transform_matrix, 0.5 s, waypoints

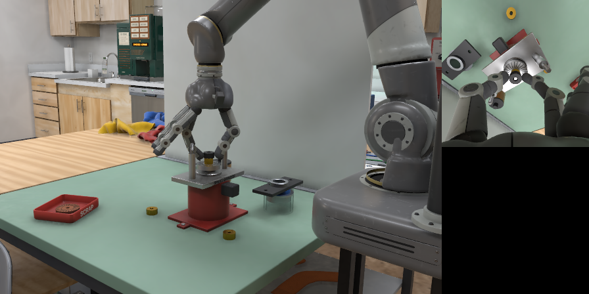R 502 50 170, 0 0 -100, 59 81 0, 25, tips 0 -25 176, 30 124 157, 0 23 178, -30 124 157. Camera -218 831 415, 64 -74 -22, -75 -66 1
matrix: -0.808 0.589 0.003 0.502 0.589 0.808 0.000 0.050 -0.002 0.002 -1.000 0.170; gripper: 0.025; thumb: 0.000 -0.025 0.176; index: 0.030 0.124 0.157; middle: 0.000 0.023 0.178; ring: -0.030 0.124 0.157

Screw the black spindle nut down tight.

matrix: -0.918 0.396 0.003 0.502 0.396 0.918 0.000 0.050 -0.003 0.002 -1.000 0.170; gripper: 0.004; thumb: 0.000 -0.004 0.167; index: 0.030 0.117 0.163; middle: 0.000 -0.010 0.163; ring: -0.030 0.116 0.164
